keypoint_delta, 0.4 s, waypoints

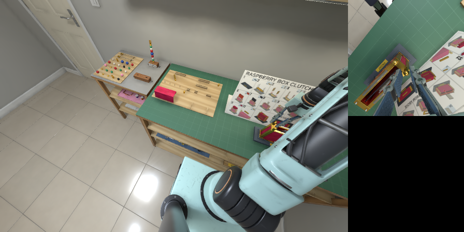R 566 561 303, 0 100 0, -58 0 82, 22. Base. Camera 720, 0 85 52, 100 0 0

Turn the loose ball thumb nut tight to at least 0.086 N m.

R500500500518501535482501467 B500500500
